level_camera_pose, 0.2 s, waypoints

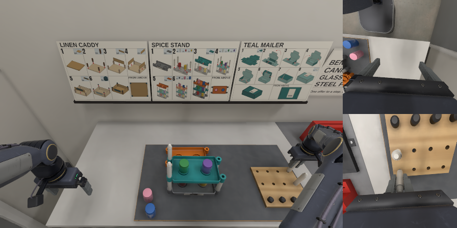R 597 700 422, 0 100 0, -100 0 0, 18. L -348 570 242, 0 100 0, -100 0 0, 110. Base. Head 0 41. Camera 788, 0 66 75, 100 0 0
R649675355500600500400500500018 L413643310500600500400500500110 B500500500 E500500

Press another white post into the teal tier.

R624655355500600500400500500000 E499500
